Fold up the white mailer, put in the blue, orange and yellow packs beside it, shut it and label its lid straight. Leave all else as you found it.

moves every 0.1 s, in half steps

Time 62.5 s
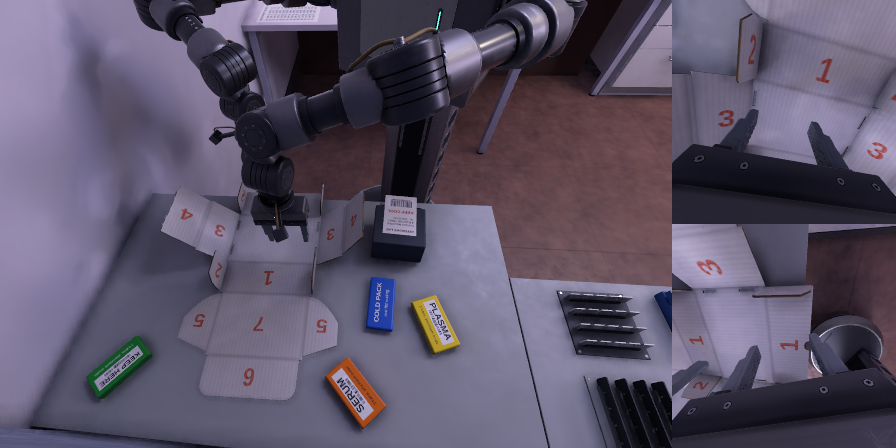C555 R446659391499598482491518598068e405566441 L465661351500600500400500505070e522567357

R516560518494532495500 L494560495
L498520496
hold
hold
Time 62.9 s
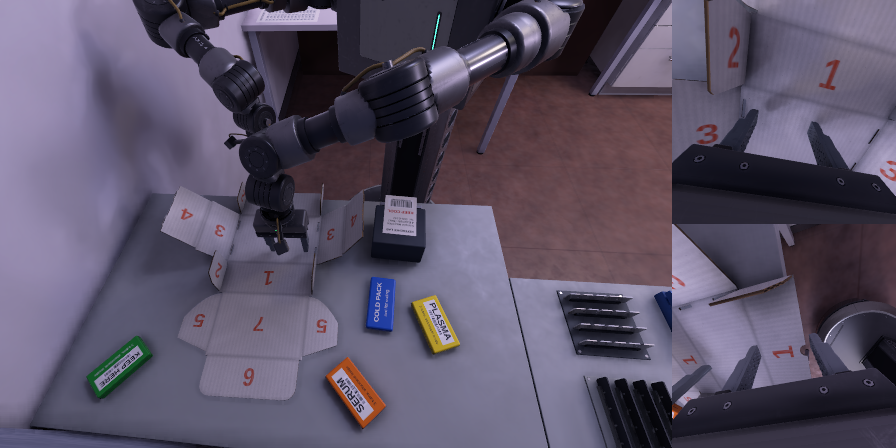C555 R448666393499598480505520598068e405572441 L465669351500600500400500505070e521573358

hold
R501518496 L499518499
R503536494 L500536497
R504542496 L501540499
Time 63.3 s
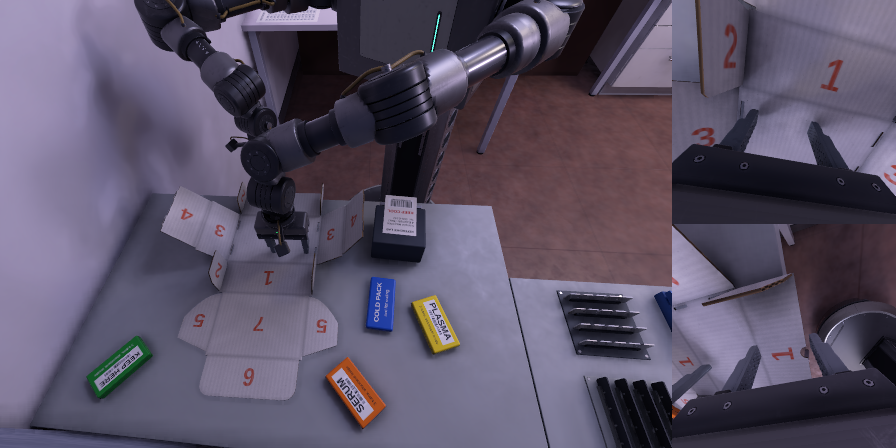C555 R448670393499598480505520598068e405575440 L465672351500600500400500505070e520576358

R500534497 L501530499
R498520490 L500520500
R498508482
R498494482
